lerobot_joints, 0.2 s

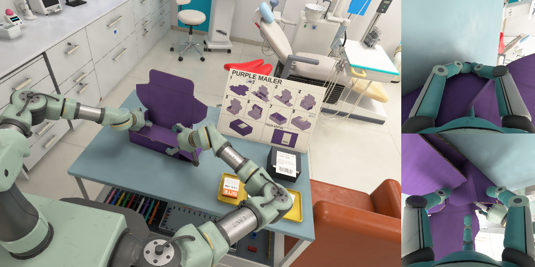R joints 72 48 -71 108 -123 63 123, 579 -124 70, 45 55 -70, -27 83 48, 76, tips 0 -45 147, 40 23 147, -40 23 147. L joints 95 18 -116 86 -156 61 97, 710 65 32, 76 -7 -65, 63 33 70, 4, tips 0 11 144, 6 1 140, -12 -7 143. Torso joints 329. Base. Camera -115 -286 809, 72 7 -69, 18 -98 9
{"right_j1.pos": 71.8, "right_j2.pos": 47.8, "right_j3.pos": -70.8, "right_j4.pos": 107.5, "right_j5.pos": -122.6, "right_j6.pos": 62.7, "right_j7.pos": 123.1, "right_grip.pos": 53, "right_thumb_x.pos": 0.0, "right_thumb_y.pos": -44.9, "right_thumb_z.pos": 146.8, "right_index_x.pos": 40.4, "right_index_y.pos": 23.2, "right_index_z.pos": 146.7, "right_middle_x.pos": -40.0, "right_middle_y.pos": 22.8, "right_middle_z.pos": 147.0, "left_j1.pos": 95.2, "left_j2.pos": 18.0, "left_j3.pos": -115.7, "left_j4.pos": 85.9, "left_j5.pos": -155.8, "left_j6.pos": 61.2, "left_j7.pos": 96.9, "left_grip.pos": 3, "left_thumb_x.pos": 0.0, "left_thumb_y.pos": 10.9, "left_thumb_z.pos": 143.8, "left_index_x.pos": 5.6, "left_index_y.pos": 1.0, "left_index_z.pos": 139.7, "left_middle_x.pos": -12.4, "left_middle_y.pos": -6.8, "left_middle_z.pos": 143.0, "t1.pos": 328.7, "forward.pos": 0.0, "left.pos": 0.0, "turn_left.pos": 0.0}

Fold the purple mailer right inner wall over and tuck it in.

{"right_j1.pos": 72.4, "right_j2.pos": 48.2, "right_j3.pos": -70.5, "right_j4.pos": 107.3, "right_j5.pos": -121.4, "right_j6.pos": 63.3, "right_j7.pos": 122.2, "right_grip.pos": 59, "right_thumb_x.pos": 0.0, "right_thumb_y.pos": -51.9, "right_thumb_z.pos": 146.8, "right_index_x.pos": 43.4, "right_index_y.pos": 25.2, "right_index_z.pos": 146.7, "right_middle_x.pos": -43.0, "right_middle_y.pos": 24.8, "right_middle_z.pos": 147.0, "left_j1.pos": 91.8, "left_j2.pos": 18.5, "left_j3.pos": -116.2, "left_j4.pos": 86.5, "left_j5.pos": -163.9, "left_j6.pos": 61.5, "left_j7.pos": 102.3, "left_grip.pos": 9, "left_thumb_x.pos": 0.0, "left_thumb_y.pos": -9.8, "left_thumb_z.pos": 130.7, "left_index_x.pos": -14.7, "left_index_y.pos": 8.6, "left_index_z.pos": 124.7, "left_middle_x.pos": 14.4, "left_middle_y.pos": 8.2, "left_middle_z.pos": 123.6, "t1.pos": 328.0, "forward.pos": 0.0, "left.pos": 0.1, "turn_left.pos": 0.0}
